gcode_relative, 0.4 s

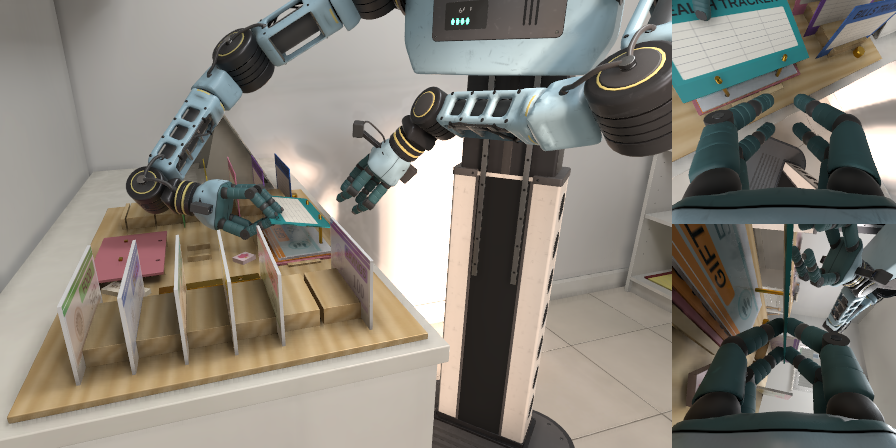R 320 -291 881, -37 91 -17, -16 11 98, 0, tips 19 -4 129, 19 6 131, -19 6 130, -19 -5 131. L 174 -219 886, 6 -70 -71, -91 -34 25, 19, tips 19 18 131, 19 -18 131, -19 -18 131, -19 18 131. Base. Camera 894 213 1140, -79 -51 -34, -54 84 -2

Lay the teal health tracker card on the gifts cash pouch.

T1 G91 G1 X-1.0 Y0.6 Z-9.0 A-3.0 B-3.4 C0.2 S0.0
T2 G91 G1 X0.0 Y0.0 Z0.0 A0.0 B0.0 C0.0 S19.9
